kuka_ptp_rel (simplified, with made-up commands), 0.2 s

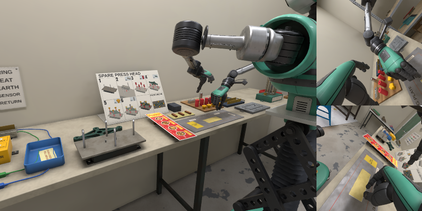R joints 89 42 -113 101 114 -34 -50, 414 -37 71, 0 3 -100, 1 100 3, 0, tips 14 36 125, 16 58 125, 6 43 74, -10 40 66, -22 39 60. L joints 102 51 -118 108 -18 10 81, 492 24 200, 40 -37 -84, -6 90 -43, 96, tips 15 12 123, 24 -106 124, 6 -106 125, -10 -40 66, -22 -39 60. Torso joints 326. Base. Camera -264 884 424, 78 -54 -31, -56 -83 3

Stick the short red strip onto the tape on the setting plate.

R: PTP_REL {A1 0.14, A2 0.03, A3 0.00, A4 0.11, A5 -0.04, A6 -0.03, A7 0.13}
L: PTP_REL {A1 -1.19, A2 -0.73, A3 1.15, A4 0.45, A5 15.48, A6 -11.70, A7 -16.70}
